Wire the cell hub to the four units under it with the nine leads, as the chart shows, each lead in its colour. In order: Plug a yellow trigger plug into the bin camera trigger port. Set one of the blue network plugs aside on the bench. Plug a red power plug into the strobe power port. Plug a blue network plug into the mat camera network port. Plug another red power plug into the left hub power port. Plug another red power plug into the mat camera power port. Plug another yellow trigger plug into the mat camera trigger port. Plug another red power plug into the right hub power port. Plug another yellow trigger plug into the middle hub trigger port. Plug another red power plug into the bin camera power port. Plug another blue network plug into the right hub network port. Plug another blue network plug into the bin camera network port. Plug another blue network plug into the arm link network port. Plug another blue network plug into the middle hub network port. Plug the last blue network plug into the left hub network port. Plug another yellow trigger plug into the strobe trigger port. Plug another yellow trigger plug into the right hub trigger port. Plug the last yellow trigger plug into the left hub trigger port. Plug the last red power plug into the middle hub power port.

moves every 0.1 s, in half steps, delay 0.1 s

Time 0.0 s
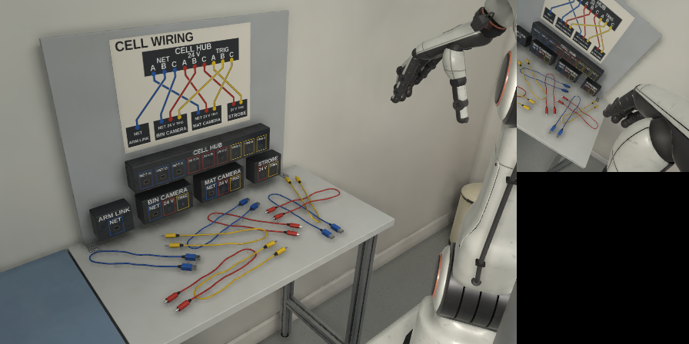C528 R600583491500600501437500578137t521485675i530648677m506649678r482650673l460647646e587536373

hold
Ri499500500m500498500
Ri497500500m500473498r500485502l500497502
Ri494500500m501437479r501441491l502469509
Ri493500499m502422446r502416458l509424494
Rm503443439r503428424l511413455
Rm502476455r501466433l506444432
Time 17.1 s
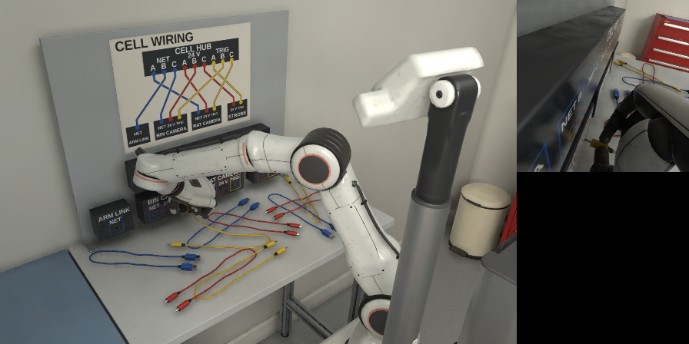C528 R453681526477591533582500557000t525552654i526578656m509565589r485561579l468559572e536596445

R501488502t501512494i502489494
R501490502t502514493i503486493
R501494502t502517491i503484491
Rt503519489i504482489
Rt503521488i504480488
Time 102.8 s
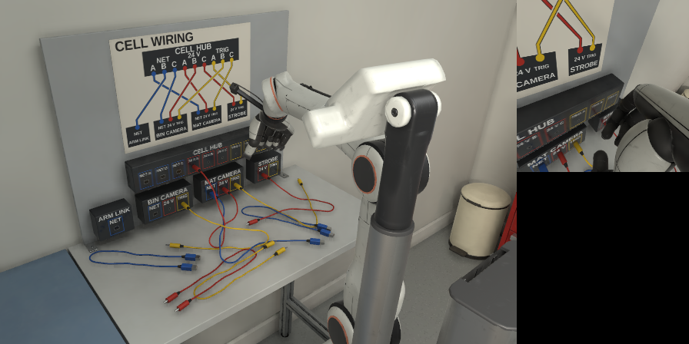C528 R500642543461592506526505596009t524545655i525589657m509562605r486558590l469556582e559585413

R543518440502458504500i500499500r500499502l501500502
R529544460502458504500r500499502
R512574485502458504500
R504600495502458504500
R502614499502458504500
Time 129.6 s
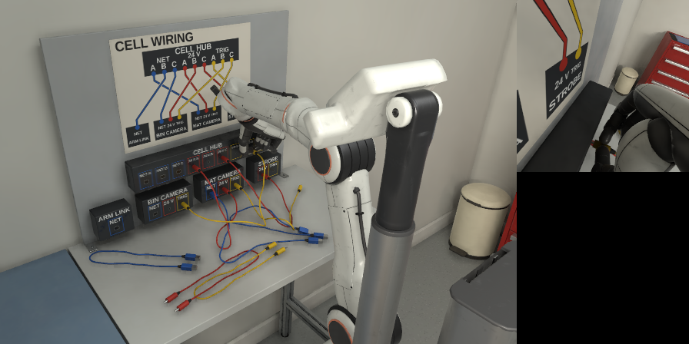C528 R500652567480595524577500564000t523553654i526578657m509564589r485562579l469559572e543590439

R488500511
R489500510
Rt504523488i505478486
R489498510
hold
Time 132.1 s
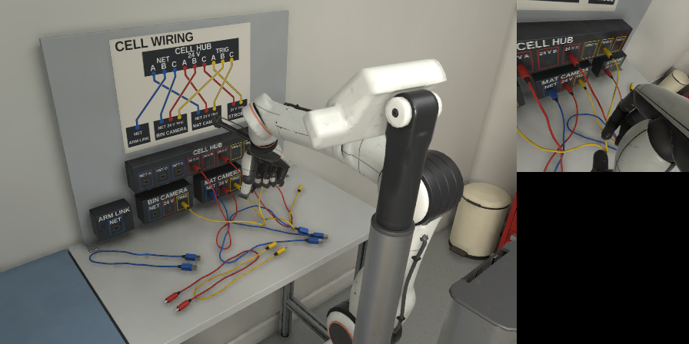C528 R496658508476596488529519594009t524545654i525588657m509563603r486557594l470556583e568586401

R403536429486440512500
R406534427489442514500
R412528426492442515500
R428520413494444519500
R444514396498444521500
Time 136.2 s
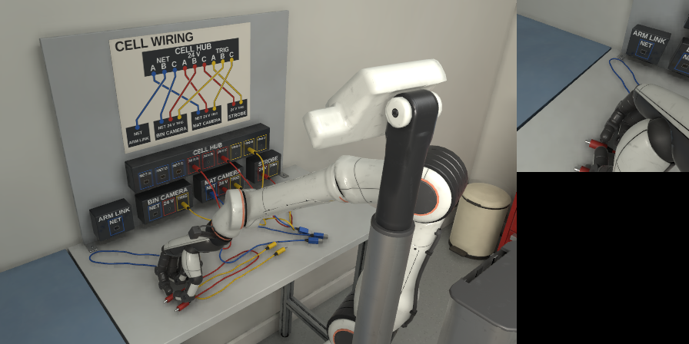C528 R455692450480590462424511565000t525551655i526581656m509561605r486557594l470556584e572586404

Rt499497500i501495500
Rt499501499i500499499r500500499
Rt499505499i500499499m500500497r500500497l500500498
Rm500500496r500500496l500500497
R502502499i500498499m500500496r500500496l500500496
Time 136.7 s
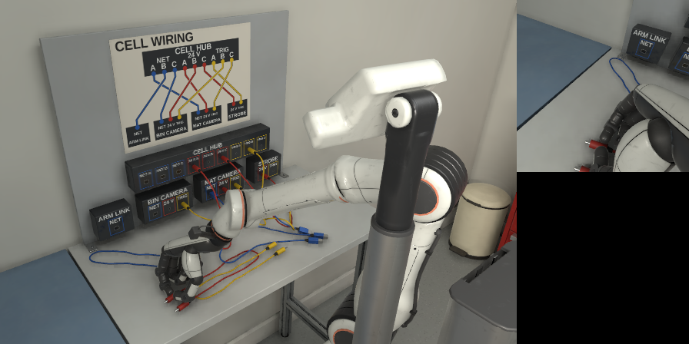C528 R455692449480590462424511565000t525551654i526579656m509562603r486557592l470556583e572586404

R502494499m500500496r500501496
R504490507504500507500t500503499r500501497l501501498
R506490520510500515500i500497499m500500497
R507500523512500514500t501504499i501496499m500501497r500501497l501501498
R506510515509500509500t501505498m500501496r500501496l500501497
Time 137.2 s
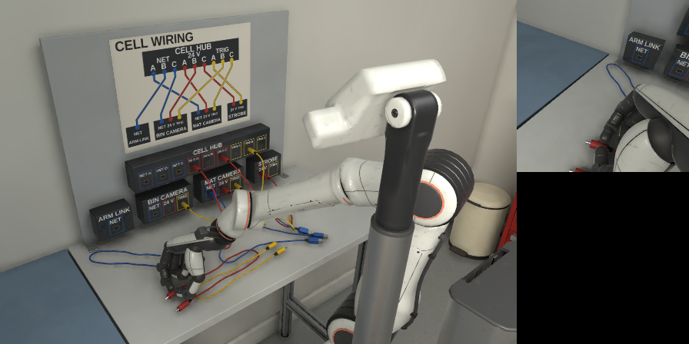C528 R456690452475590466424503565000t525552654i526579656m509562598r486558588l470557579e574586402

R502514504t501506498i501495498
R502512499500500500500t501507497i501494497m500500497r500501497l500501498
R502506499i501494497
R502498499i501493497m500500498r500501498l501500498
R502486499t500508497m500501498r500501498
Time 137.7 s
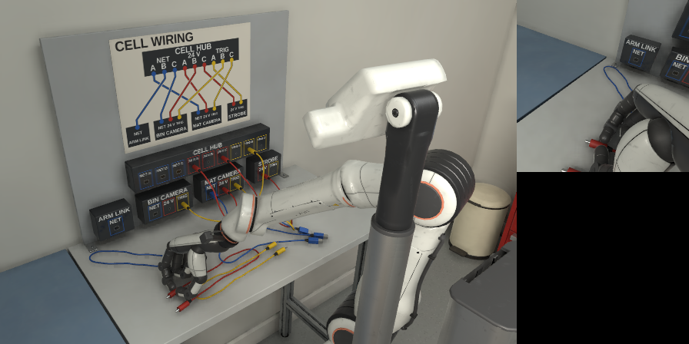C528 R456692454473591468424500565000t525552654i526579656m509563593r486560583l469558575e574587401

R502474499
R500462500t500506497i501494497m500501497r499501497l500501498
R500454500t500504498i500496498
R501460502t501505498
Rt501506497i501495497
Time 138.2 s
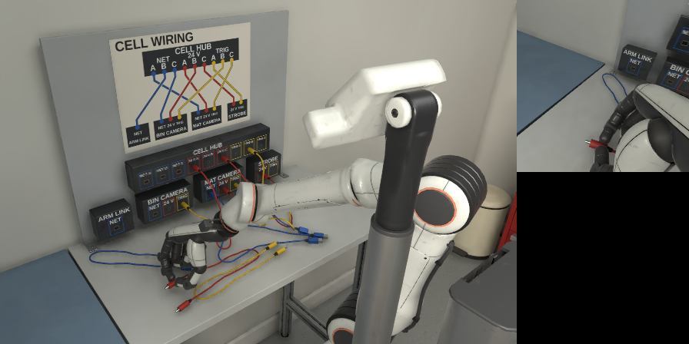C528 R456682453473591468424500565000t525552655i526579657m509564590r485561580l469559573e578588398

R500496500t501505498i501495498m500500499r500501499
Rt501504498i501496498
Rm500500501
Rt500504498m500500501r500500501
R503492501500506500500t501507497i501494497m500500502l501500501
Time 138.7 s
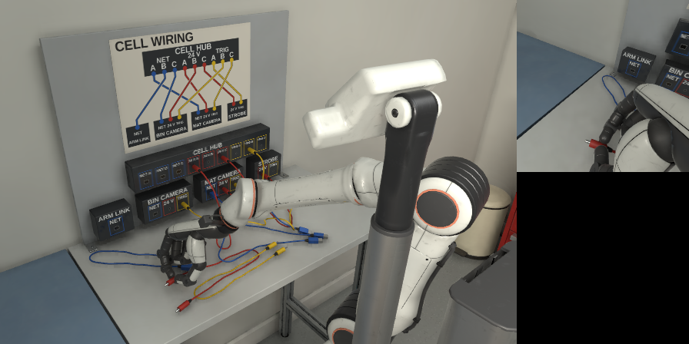C528 R456682453473591468424500565000t525552655i526579657m509564590r486561580l469559572e578588398

R502476499500518500500t501511495i502490495
R502464499500526500500t501512494i502489494m500499500
R502460499500528500500t502514493i503487493m500500499r500500499
R502464504502528499500t502516492i503485492l500500499
R503470514501532497500t502517492i502484491
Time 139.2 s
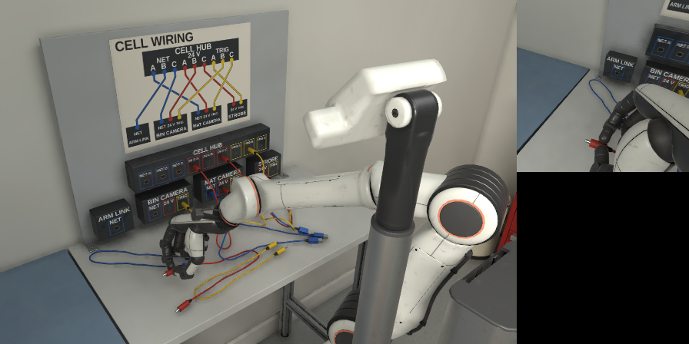C528 R456675453467590473438500578000t525553654i528579657m509563590r486561581l469559573e585590396

R503474523499534498500t502518491i501483490
R503480528502534499500i501482489m500500501r500500501l501500501
R503486541502540499500t503518490i504482489
R503494559501548497500t503519490
R503500571501552497500i502481488
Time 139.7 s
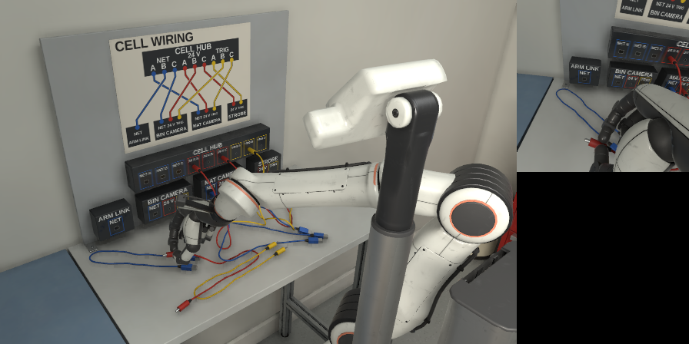C528 R457669464459591488473501596000t525553655i526579657m509564591r486561581l469559573e588590400

R504500577501558497500
R504500579501560497500t503521489i504480488
R503500580504560498500
R504502581504562498500t504522488i505479487m500500499r499500499
R502502578503560496500
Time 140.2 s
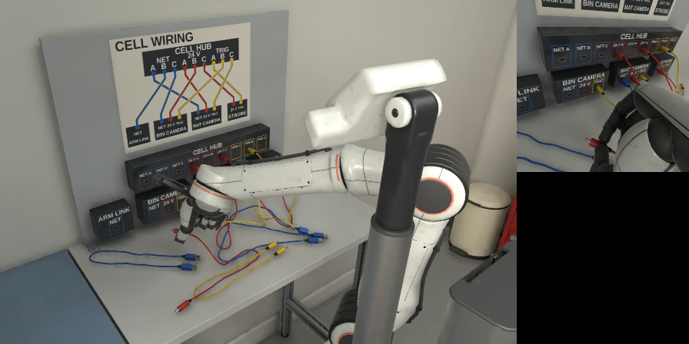C528 R457669486459591510527502596000t525554655i526579657m509564591r486561581l469559573e571586408

R499504577501560497500t504522487i505478485l500500499
R496506576501560497500
R485514571501560497500
R468526559501554497500
R459536552501546497500t504523487m500500499r500501499
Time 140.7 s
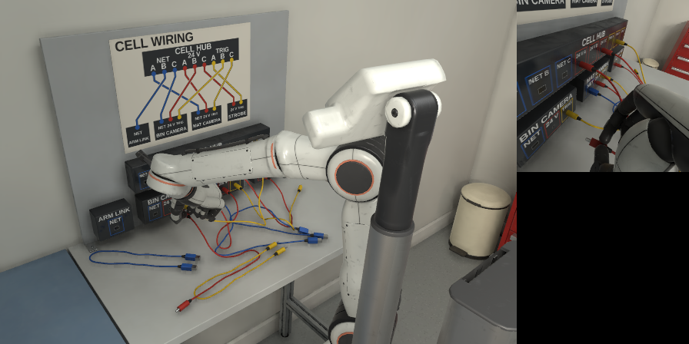C528 R454671506471591528573502568000t525553655i526579657m509564590r485560580l469559573e542587420

R460538550502530499500
R467536544502516499500
R476526532
R486516521
R496504509
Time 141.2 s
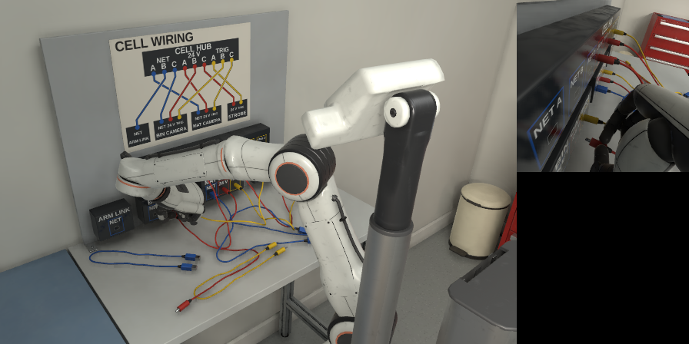C528 R446680517477592533583501556000t525553655i526579657m509564589r485561580l468559572e524593430

Rt504522487i505479486
Rt503518490i504483489m500501499r500501498l500501499
Rt503513493i503486492m500501498r500501497l500501498
Rt502510495i502489494r500501498
Rm500500499l501500500
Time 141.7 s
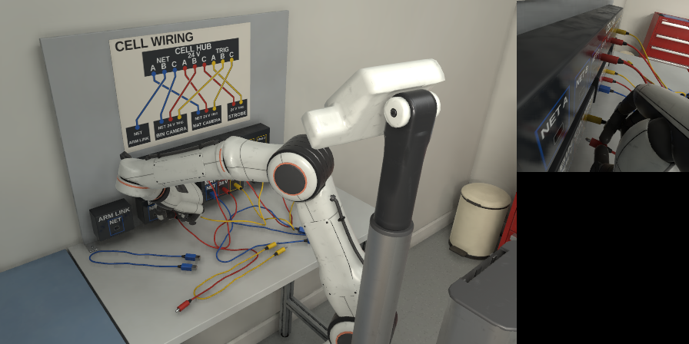C528 R446680517477591533582501557000t525553655i526579657m509565587r486562578l468560571e525593430

R504496500m500500501r500500501
hold
hold
hold
R503500501500494500500
R503500501500486500500
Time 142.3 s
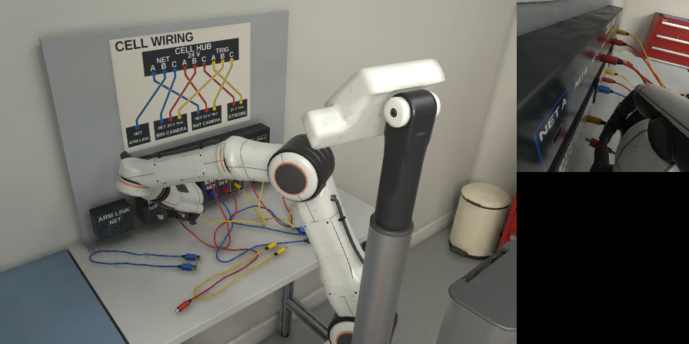C528 R446680517476591533581501558000t525553655i526579657m509565588r486562579l468560571e525593429

R504500503500484500500
R504498503501486502500t502512494i502488493m500499501l501499501
Rt502511494i502489493
R504496498500498500500i502489494
R502498499
